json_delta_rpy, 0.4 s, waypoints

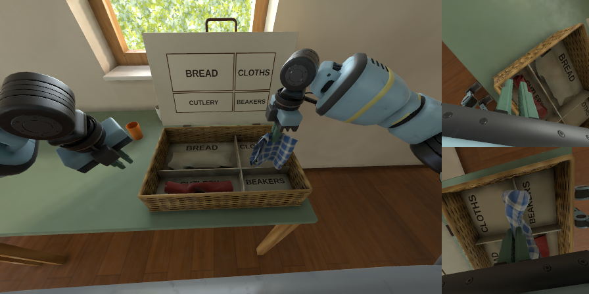R 537 -196 206, 4 0 -100, -100 1 -4, 3. L 446 243 219, 29 0 -96, 66 -73 20, 12. Base. Head -3 46. Camera 188 -4 529, 70 -3 -72, -5 -100 0

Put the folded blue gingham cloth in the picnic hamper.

{"right": {"position": {"x": -21.0, "y": 0.5, "z": -37.9}, "rotation": {"roll": -0.1, "pitch": 2.4, "yaw": -0.1}, "grip": 0.00}, "left": {"position": {"x": 0.0, "y": -0.1, "z": -0.6}}, "base": {"forward": 0.1, "left": -0.1, "turn_left": 0.0}, "head": {"pan": -0.1, "tilt": 0.0}}
